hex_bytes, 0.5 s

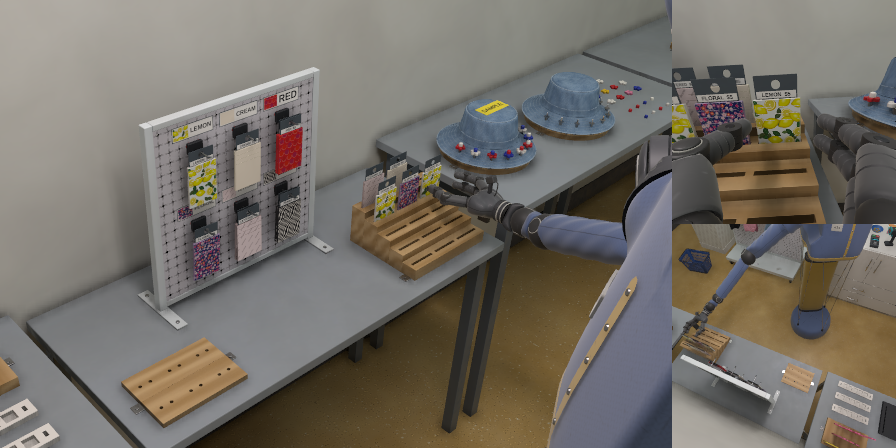R 363 1174 1969, -68 6 73, 73 12 67, 85, tips 0 -55 177, 15 53 178, -15 53 178. Base. Camera 2076, 3 56 83, 100 -5 0

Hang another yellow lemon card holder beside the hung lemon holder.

82E809977800800800713800800800800800800800800800800800800
